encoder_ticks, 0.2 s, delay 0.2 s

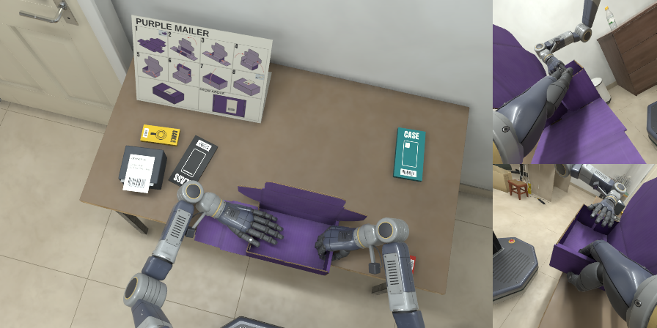R joints 34 54 -63 63 91 -93 -64, 469 -120 801, -29 7 -96, -2 100 8, 8, tips 17 36 123, 22 59 125, 4 59 124, -12 60 121, -28 58 109. L joints 38 43 -55 56 103 -94 -89, 469 112 791, -18 -50 -84, 4 85 -52, 28, tips 50 -105 74, 26 -143 97, 5 -153 102, -18 -145 98, -40 -123 85. Torso joints 519. Base. Camera 212 51 2279, 30 9 -95, 26 -97 -1
2437,2661,1326,2770,3079,989,1315,8,17,36,123,22,59,125,4,59,124,-12,60,121,-28,58,109,2484,2543,1424,2681,3216,981,1041,28,50,-105,74,26,-143,97,5,-153,102,-18,-145,98,-40,-123,85,519,0,0,2048

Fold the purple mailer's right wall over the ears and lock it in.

2486,2684,1343,2959,3026,1000,1411,41,16,17,124,22,77,125,4,78,125,-12,75,122,-28,78,109,2501,2538,1424,2717,3207,979,1069,29,53,-104,75,26,-143,97,5,-153,102,-18,-144,98,-40,-123,85,520,0,0,2048
